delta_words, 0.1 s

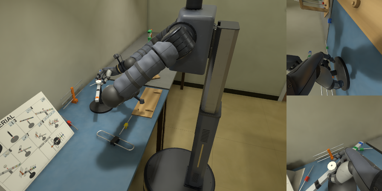R -267 609 1082, -59 61 -52, -66 0 75, 29, tips 15 16 124, 16 77 126, 6 44 73, -10 40 65, -21 39 59. L -192 740 1056, -73 68 -5, 6 -1 -100, 44, tips 19 -7 125, 19 -88 126, 6 -44 74, -9 -40 66, -21 -39 60. Camera 792, 0 55 84, 100 0 0

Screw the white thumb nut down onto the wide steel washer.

R down 1 near 1 tipaway 0 close 1t500500500i500500500m500500500r500500501l500500499 L right 24 up 8 near 46 tipaway 0 open 3t497502500i496499499m500500500l500500500
